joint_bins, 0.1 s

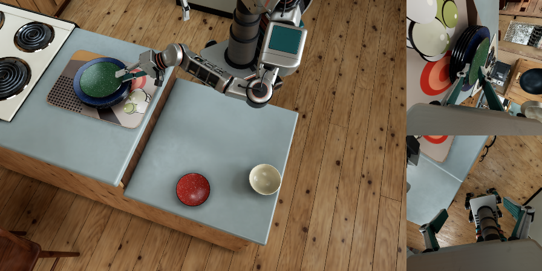R joints 126 4 -96 92 -88 104 -127, 416 52 365, 0 0 -100, 0 -100 0, 144. L joints 65 45 -68 108 43 -56 -25, 730 170 232, 83 -34 -44, 41 -17 90, 24. Torso joints 278. Camera 762 1001 1288, -18 -38 -91, -90 44 0

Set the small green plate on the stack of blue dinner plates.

128 128 128 128 128 128 128 255 127 132 129 134 129 126 130 43 128
